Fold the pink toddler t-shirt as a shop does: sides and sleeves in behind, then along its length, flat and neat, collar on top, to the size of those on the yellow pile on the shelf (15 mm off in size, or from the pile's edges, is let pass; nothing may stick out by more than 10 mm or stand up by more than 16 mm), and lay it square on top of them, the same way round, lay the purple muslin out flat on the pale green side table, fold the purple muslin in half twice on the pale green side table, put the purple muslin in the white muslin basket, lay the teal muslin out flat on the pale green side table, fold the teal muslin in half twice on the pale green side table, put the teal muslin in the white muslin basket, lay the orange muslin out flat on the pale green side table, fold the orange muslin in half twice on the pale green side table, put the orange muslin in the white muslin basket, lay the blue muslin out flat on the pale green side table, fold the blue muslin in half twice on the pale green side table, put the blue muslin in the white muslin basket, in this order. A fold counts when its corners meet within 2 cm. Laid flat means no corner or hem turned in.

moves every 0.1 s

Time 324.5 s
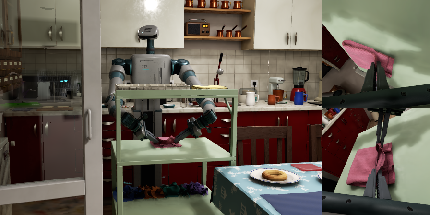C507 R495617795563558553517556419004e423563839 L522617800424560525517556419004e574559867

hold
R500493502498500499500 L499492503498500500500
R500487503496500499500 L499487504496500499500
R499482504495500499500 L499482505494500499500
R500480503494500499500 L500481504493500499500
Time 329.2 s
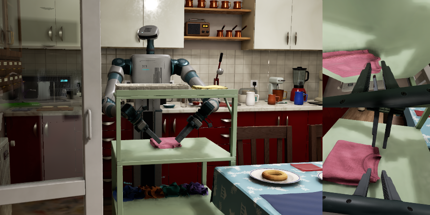C507 R499614780569571517520504402030e411570844 L524614786433573489520504402030e588563877

R501490540495500504500 L491491537497500494500
R499492542496500503500e479518519 L491493539
R495495542e479518520 L490496541
R492498542e479518521 L491499542500501499500
R491499543e478516521 L491499544
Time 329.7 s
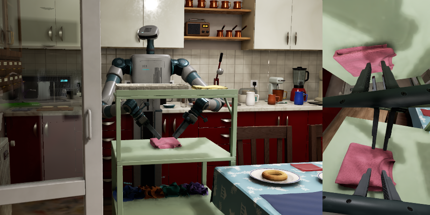C507 R498612796565574513519500402030e401578853 L521612801437577486521499402030e597567888

R491499544e479515521 L491499544
R491500542e480513521 L491500542
R494504531e487510516 L494504530
R496509517e495507510 L496509517
R499514507 L499513507
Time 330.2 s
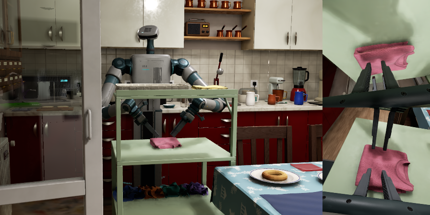C507 R495613811566574513519500402030e393583861 L518613815438577486520499402030e603571897

R500516502 L499515502
R500516501 L499515501
R500514501 L499514501
R500510501 L500510502
R500505501
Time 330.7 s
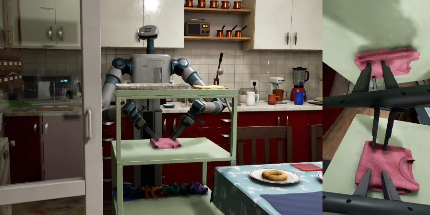C507 R495619811566574514520500402030e393585863 L518619815437577487520500402030e602573898

hold
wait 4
R500499500 L500499500
hold
hold
hold
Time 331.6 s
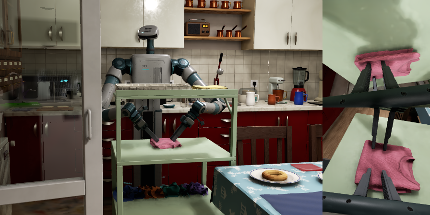C507 R495620811566574513520500402030e393585863 L518620815437577487520500402030e601573899

L499500500
R499500501 L499501500
R499502501 L499502500
R499503501 L500502501
R499503501 L500503501
R499503501 L500503501
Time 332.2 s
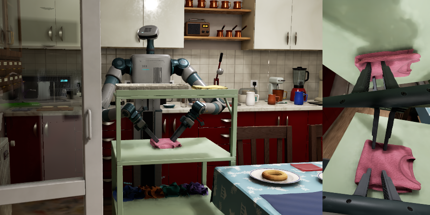C507 R495621811566574513520500402030e393585863 L518621815437577487520500402030e601573899

R499503501500499500500 L500503501501499501500
R499504501 L499503501
R500504501 L499504501
L499503501500500500500
R500499500 L500499501
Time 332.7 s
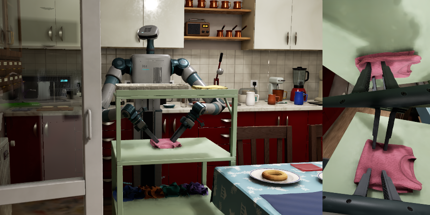C507 R495621811566574514521500402030e394585863 L518621815437576487521500402030e601574899

hold
hold
hold
hold
hold
R498500508 L498500508
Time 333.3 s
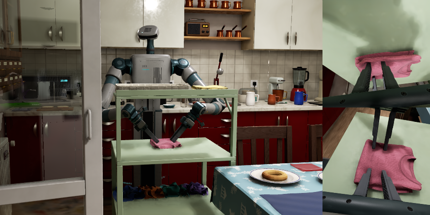C507 R495621811566574514521500402030e394585863 L518621815437576487520500402030e601574899

R496500515 L496500515
R495500521 L495500521
R495500524 L495500524
R495500524500500501500 L495500525
R495500524 L495500525
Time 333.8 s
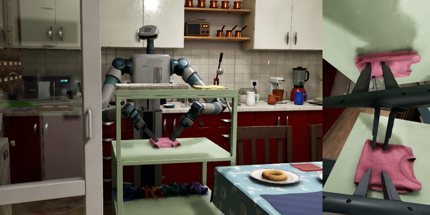C507 R493621817566574514520500402031e389586867 L516621822437576487521500402030e603575903

R495501524 L495501524
R495500524500500500500 L495501524
R495500524 L495500524500501499500
R495500524 L494500525
R495500524 L494501525
